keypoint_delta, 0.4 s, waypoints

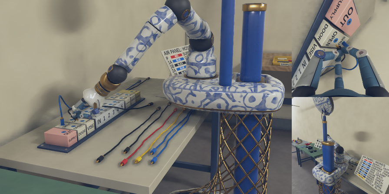R -289 430 1266, -70 70 17, -68 -72 15, 0, tips 0 0 138, 9 4 144, -11 -2 143. Base. Camera 530, -1 27 96, 100 3 0

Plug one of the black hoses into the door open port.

R499500500505507498493494501t500505498i478488483m524495484 B500500500
